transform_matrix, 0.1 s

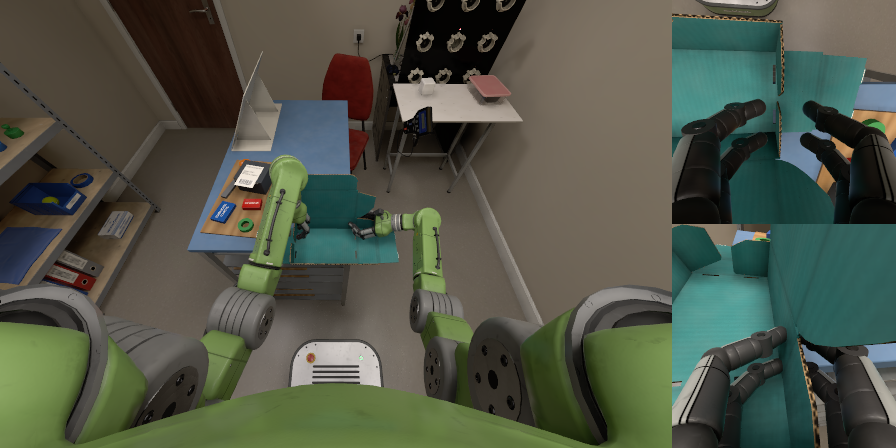R 547 -59 869, 19 90 -39, 98 -14 16, 0, tips 18 -3 141, 18 9 144, -18 5 143, -18 -8 143. L 470 145 952, 0 14 -99, 0 99 14, 34, tips 18 25 146, 18 -25 146, -18 -25 146, -18 25 147. Base. Head 0 57. Camera 99 0 1568, 54 0 -84, 0 -100 0
right matrix: -0.087 0.977 0.193 0.547 0.409 -0.142 0.901 -0.059 0.908 0.157 -0.388 0.869; gripper: 0.000; thumb: 0.018 -0.003 0.141; index: 0.018 0.009 0.144; middle: -0.018 0.005 0.143; ring: -0.018 -0.008 0.143
left matrix: -1.000 -0.002 0.001 0.470 -0.001 0.990 0.140 0.145 -0.001 0.140 -0.990 0.952; gripper: 0.034; thumb: 0.018 0.025 0.146; index: 0.018 -0.025 0.146; middle: -0.018 -0.025 0.146; ring: -0.018 0.025 0.147
base: 0.000 0.000 0.000
head: 0.002 0.998

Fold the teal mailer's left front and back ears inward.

right matrix: -0.087 0.977 0.193 0.546 0.413 -0.140 0.900 -0.059 0.906 0.158 -0.392 0.860; thumb: 0.018 0.015 0.129; index: 0.018 -0.029 0.116; middle: -0.018 -0.028 0.118; ring: -0.018 0.028 0.117
left matrix: -1.000 0.001 0.001 0.471 0.001 0.991 0.135 0.144 -0.001 0.135 -0.991 0.950; index: 0.018 -0.025 0.147; middle: -0.018 -0.026 0.147
